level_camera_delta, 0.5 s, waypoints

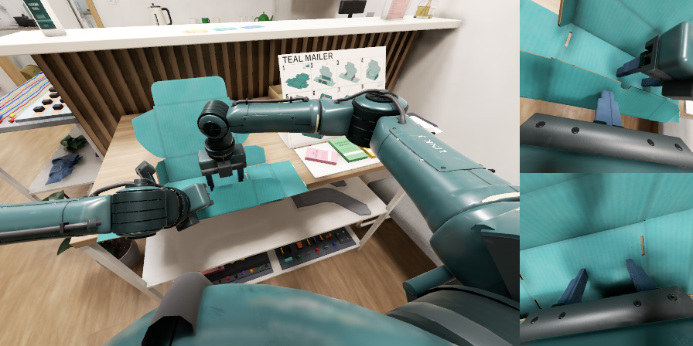R -95 402 374, -2 100 7, 96 0 29, 70. L -147 379 287, 8 76 64, 90 -32 28, 0. Base. Head -18 44. Camera 1238, 0 69 72, 100 0 0

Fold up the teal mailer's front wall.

R501511498499499500501 L508487472497499508501 B500500500
